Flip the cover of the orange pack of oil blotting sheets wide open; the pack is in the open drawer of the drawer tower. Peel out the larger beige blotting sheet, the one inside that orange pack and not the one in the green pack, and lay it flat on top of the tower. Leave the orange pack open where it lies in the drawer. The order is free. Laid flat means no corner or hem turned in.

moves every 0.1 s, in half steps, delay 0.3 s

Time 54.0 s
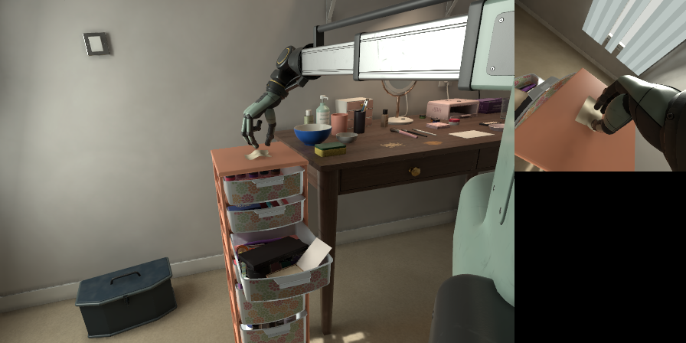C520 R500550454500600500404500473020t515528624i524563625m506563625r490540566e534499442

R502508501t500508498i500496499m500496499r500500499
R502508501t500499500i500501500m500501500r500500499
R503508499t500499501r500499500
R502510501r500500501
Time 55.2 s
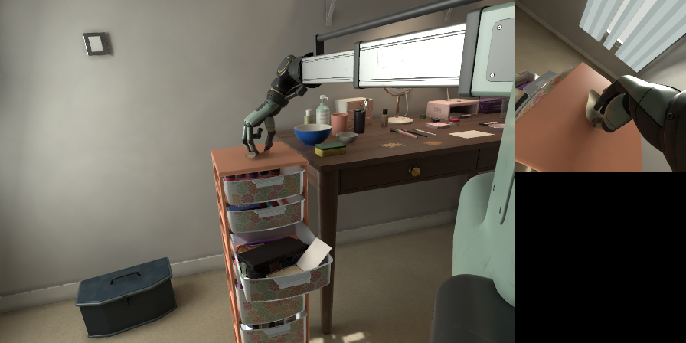C520 R500555455500600500403500476015t515532625i523562625m506562625r490540566e535504442

R502500501
R503490499
R502478496t499501499
R501466494
R501460489t499500500
R499462486
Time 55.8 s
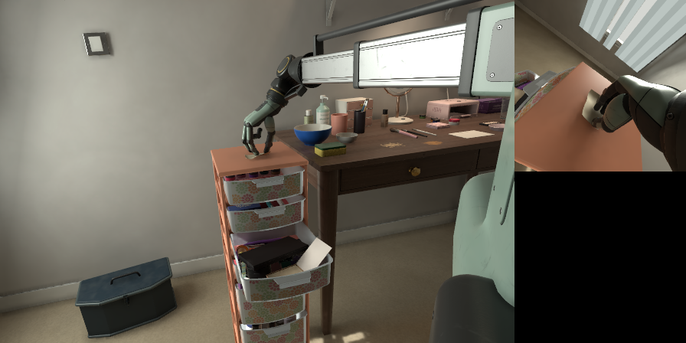C520 R499555455500600500403500476015t515532625i523562625m506562625r490540566e534503442

R499470486
R499482488
Rt501500500
hold
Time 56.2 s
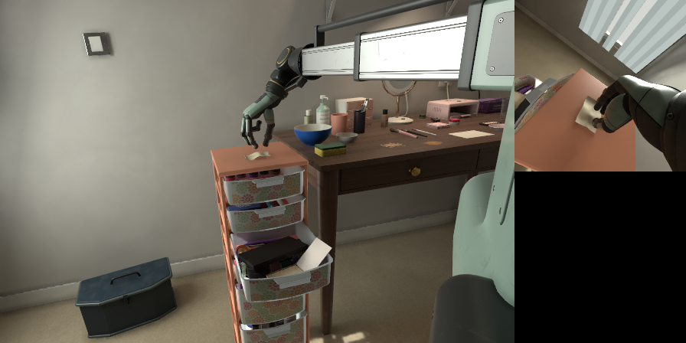C520 R499549453500600500403500476015t514532624i523562625m506562625r490540566e534499440

hold
R505506494
R511516488
R513526484
R512528481
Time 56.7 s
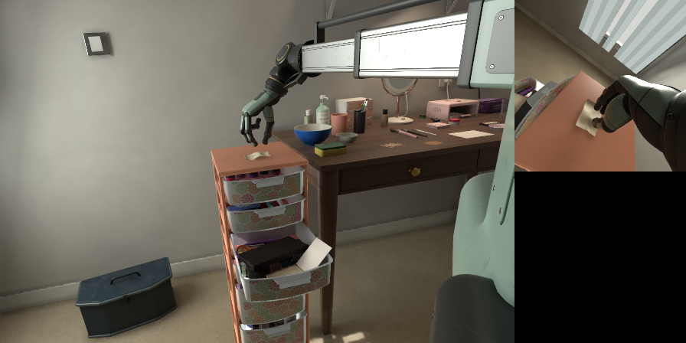C520 R499548452500600500403500476015t515532624i523562625m506562625r490540566e534497439

R508528484
R506526489
R505520496
R503516499
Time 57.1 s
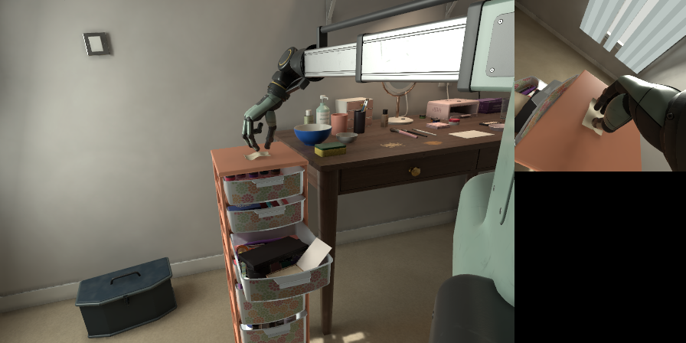C520 R500551450500600500403500476015t515532624i523562625m506562625r490540566e536500437

hold
hold
R503494499
R500482500
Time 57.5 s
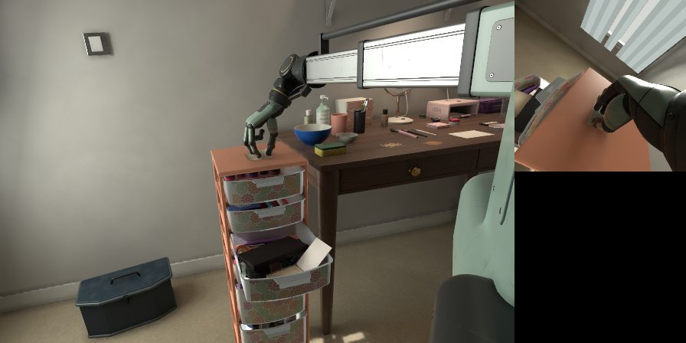C520 R501555449500600500403500476015t515532624i523562625m506562625r490540566e536504435

R493474501t499500500
R481470501
R469478504
R461490506
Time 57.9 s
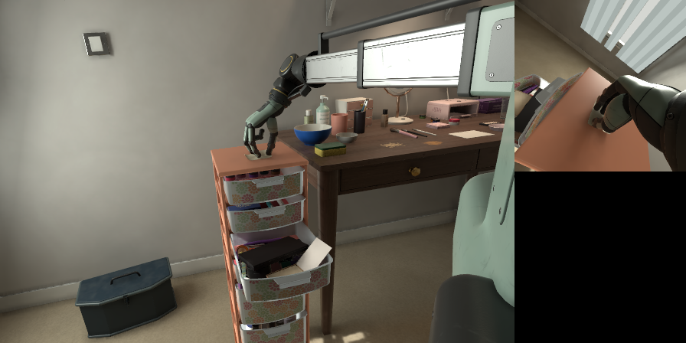C520 R501554449500600500403500476015t515532624i523562625m506562625r490540566e536503436

R465504506
R475514505
R486518501t501500500
R493518501
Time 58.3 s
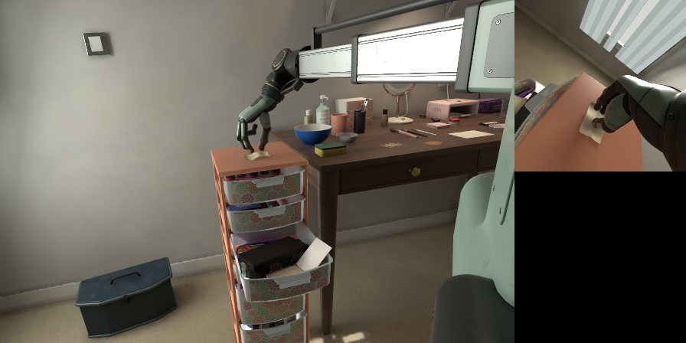C520 R495551449500600500403500476015t515532624i523562625m506562625r490540566e532500436

R497516501
R500514500
hold
R503502499
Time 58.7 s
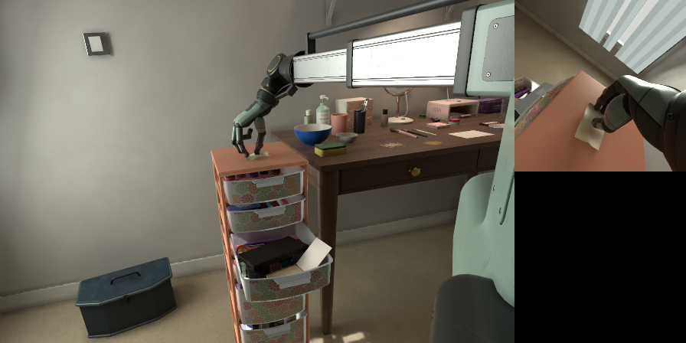C520 R493555450500600500403500476015t515532624i523562625m506562625r490540566e529502437

R503494499
R503480499
R504456500
R506440501
R506450501
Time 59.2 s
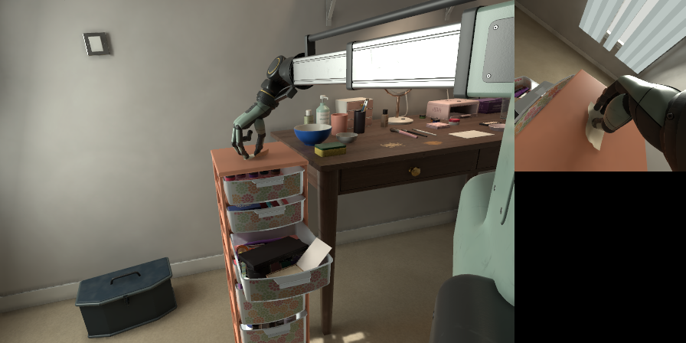C520 R492555450500600500403500476015t515532624i523562625m506562625r490540566e528504437

R504472500
hold
hold
hold
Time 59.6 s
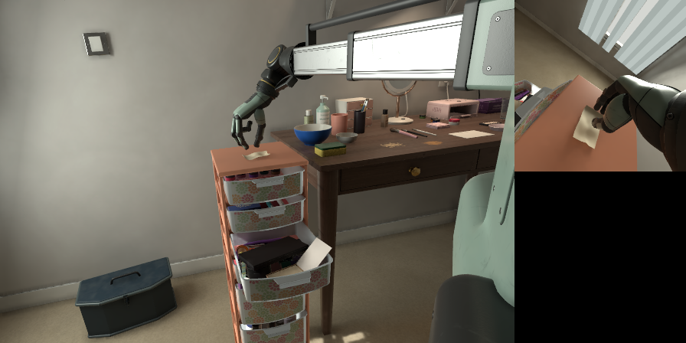C520 R493548450500600500403500476015t515532624i523562625m506562625r490540566e529497437

R503470499t500498500i500502500m500502500
R505442496t500494500i500506500m500506500
R509412487t500491500i500509500m500509500
R518398475t500489500i500511500m500510500
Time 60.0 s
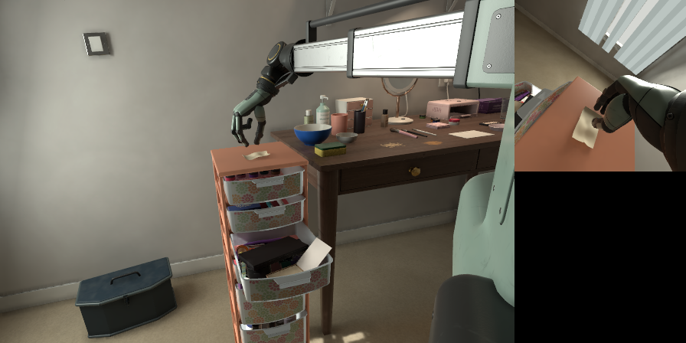C520 R493547450500600500403500476015t515532624i523562625m506562625r490540566e529496437

R526396459t500489500i500511500m500511500
R534402448t500489500i500511500m500511500
R537422443t500489500i500511500m500511500
R534442448t500488500i500511500m500511500
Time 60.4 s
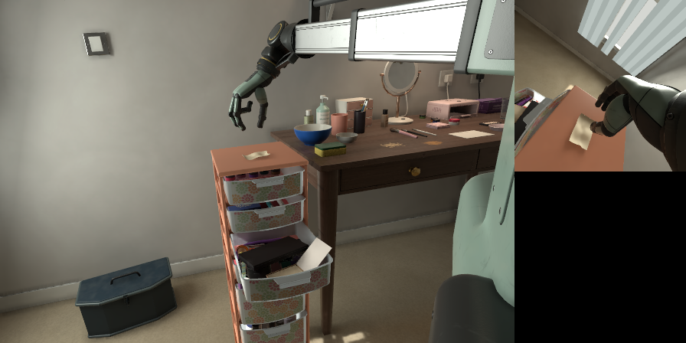C520 R495533447500600500403500476036t515522624i523573625m506572625r490540566e530486435

R525466466t500490500i500509500m500510500
R514484482m500506500
hold
Ri500501500
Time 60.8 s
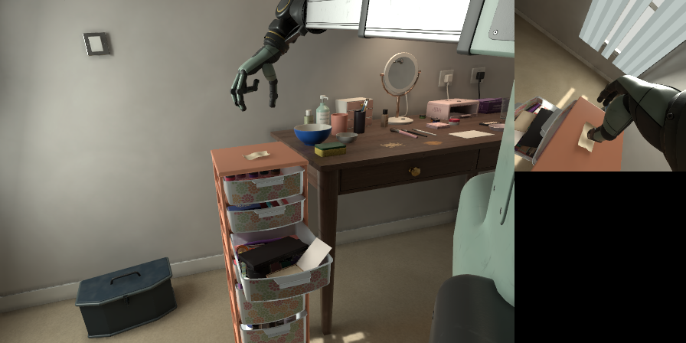C520 R500520438500600500403500476064t515508624i524587625m506586625r490540566e535474427

hold
hold
hold
hold
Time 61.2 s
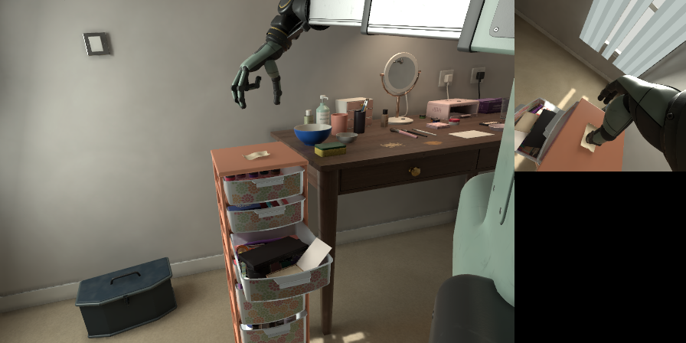C520 R501519437500600500403500476072t515503624i524590625m506590625r490540566e536473424

hold
hold
hold
hold
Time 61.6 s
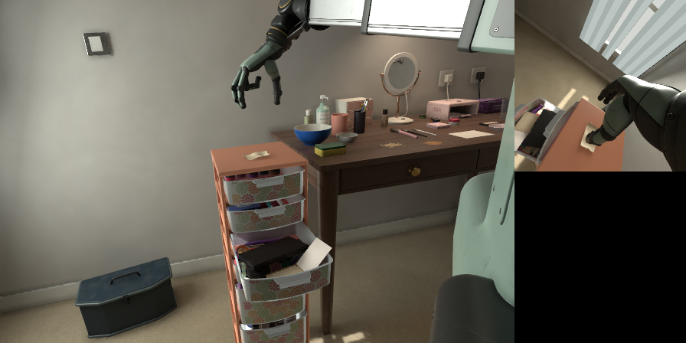C520 R501519437500600500403500476073t515503624i524590625m506590625r490540566e536473425

hold
hold
hold
hold
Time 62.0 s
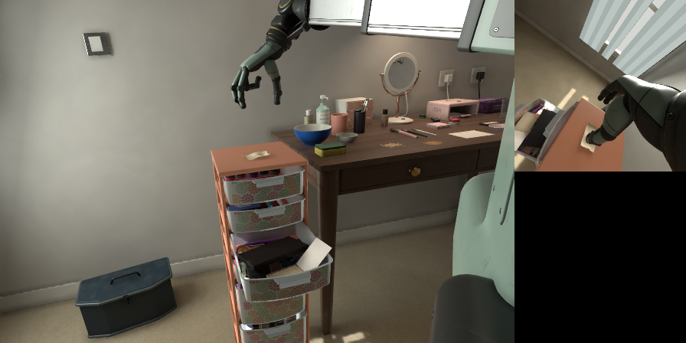C520 R501519437500600500403500476073t515503624i524590625m506590625r490540566e536473425

done
